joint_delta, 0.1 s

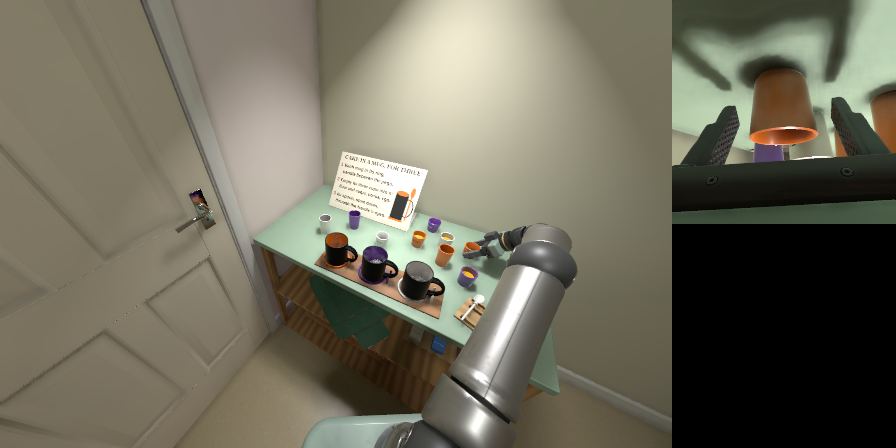R joints 45 63 -3 54 47 69 -107, 630 -407 35, 49 42 -76, -65 76 0, 80. Torso joints 424. Camera 19 147 668, 78 -2 -63, -3 -100 0

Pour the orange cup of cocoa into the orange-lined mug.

R497508502499501490498500
